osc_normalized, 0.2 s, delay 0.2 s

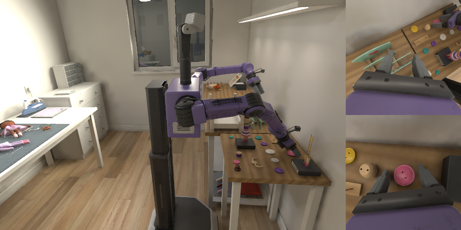R 666 29 800, 58 17 -80, 28 -96 0, 75. L 558 424 1045, 45 -36 -82, -63 -78 0, 50. Base. Camera 134 -1096 1482, -14 92 -37, 99 13 -5

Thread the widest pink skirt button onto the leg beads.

[0.000, 0.002, -0.001, 0.000, 0.000, 0.000, 0.25, 0.000, 0.000, 0.000, 0.000, 0.000, 0.000, -0.07, 0.000, 0.000, 0.000]
